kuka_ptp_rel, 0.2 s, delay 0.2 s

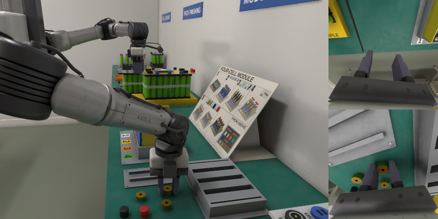R joints 95 58 -121 97 89 -63 -46, 508 -382 772, 0 0 -100, 100 -9 0, 27. L joints 106 47 -98 116 101 -89 56, 460 200 989, 0 0 -100, -20 -98 0, 46. Torso joints 232. Base. Camera 413 -902 1164, 15 94 -32, 99 -15 2

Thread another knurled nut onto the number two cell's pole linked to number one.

R: PTP_REL {A1 -0.09, A2 -0.02, A3 0.00, A4 -0.02, A5 -0.05, A6 0.07, A7 0.02}
R: GRIP(14.5)
